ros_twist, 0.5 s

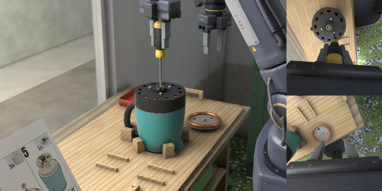R 426 -289 254, 0 0 -100, -43 -90 0, 50. L 471 22 346, 0 -1 -100, -95 32 0, 29. Base. Camera -36 1041 652, 45 -81 -38, -88 -48 -2

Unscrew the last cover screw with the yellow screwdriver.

right_twist: {linear: {x: 0.000, y: 0.000, z: 0.000}, angular: {x: 0.00, y: 0.00, z: 0.00}}
right_gripper: {position: 0.050}
left_twist: {linear: {x: 0.002, y: -0.002, z: -0.021}, angular: {x: 0.00, y: 0.00, z: -1.29}}
left_gripper: {position: 0.000}
cmd_vel: {linear: {x: 0.000, y: 0.000}, angular: {z: 0.000}}
